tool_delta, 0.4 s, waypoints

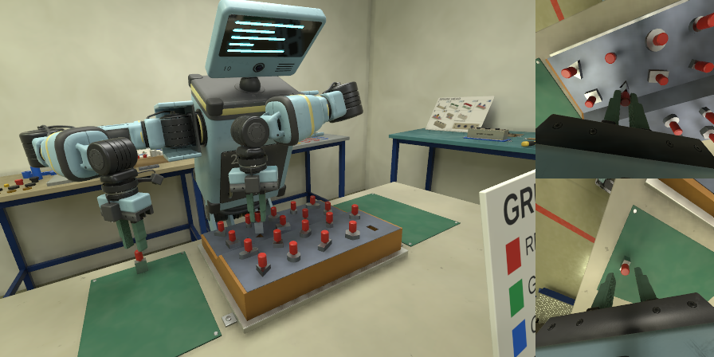R -329 302 548, 1 100 0, 92 -1 -40, 34. L -44 279 606, 1 100 0, 100 -1 -7, 15. Base. Camera 378, -2 29 96, 100 7 0

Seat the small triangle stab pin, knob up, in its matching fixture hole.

R500501505 L500500504500500500497
